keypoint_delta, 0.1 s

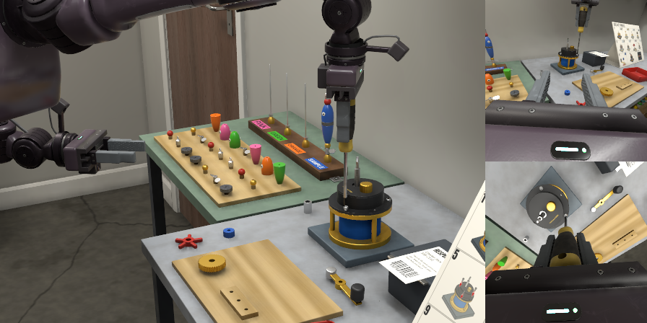R 157 456 1298, 0 100 0, -26 0 -96, 33. L -227 533 1443, 98 -1 -20, -20 0 -98, 49. Base. Camera 693, -1 36 93, 100 4 0

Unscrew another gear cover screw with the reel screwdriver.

R500499502500500463500500536 L500500500500500500500500500 B500500500
